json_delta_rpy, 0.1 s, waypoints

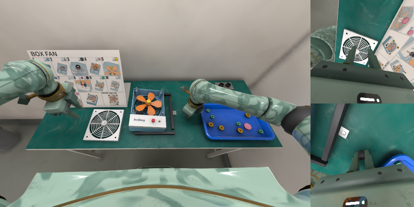R 414 -185 23, 0 0 -100, 70 -72 0, 15. L 382 328 142, 0 0 -100, 100 8 0, 35. Base. Camera 152 -1 564, 53 -1 -85, -2 -100 0

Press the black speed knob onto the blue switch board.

{"right": {"position": {"x": 0.3, "y": 0.0, "z": -4.6}, "rotation": {"roll": 0.1, "pitch": -0.1, "yaw": 0.1}, "grip": 0.00}, "left": {"position": {"x": 14.2, "y": -42.4, "z": 0.7}, "rotation": {"roll": 0.3, "pitch": -1.5, "yaw": 17.0}, "grip": 0.14}}
